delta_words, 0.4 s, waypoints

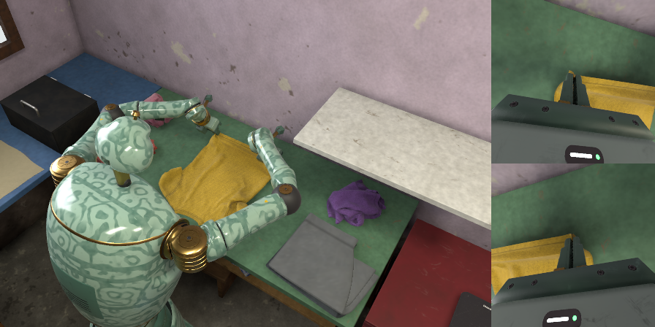R 92 1225 1208, 20 87 45, 85 7 -52, 3. L -125 1223 1359, 35 87 35, 80 -8 -59, 4. Base. Camera 1296, 0 72 69, 100 0 0

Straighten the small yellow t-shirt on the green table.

R right 16 down 39 away 21 tipnear 2 cw 1 tipright 1 open 2 L right 13 down 39 away 22 tipaway 1 ccw 1 tipleft 2 open 1 B500500500
